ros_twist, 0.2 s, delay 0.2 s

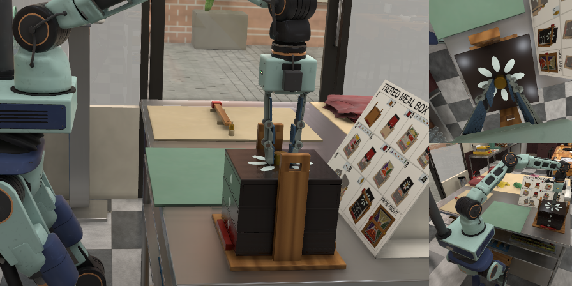R 510 -415 187, 1 0 -100, 100 1 1, 31. Base. Camera 194 -1682 578, 14 95 -28, 99 -13 5

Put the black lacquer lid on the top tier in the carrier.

twist: {linear: {x: 0.002, y: 0.002, z: -0.007}, angular: {x: 0.00, y: 0.01, z: 0.00}}
gripper: {position: 0.050}
cmd_vel: {linear: {x: 0.000, y: 0.000}, angular: {z: 0.00}}
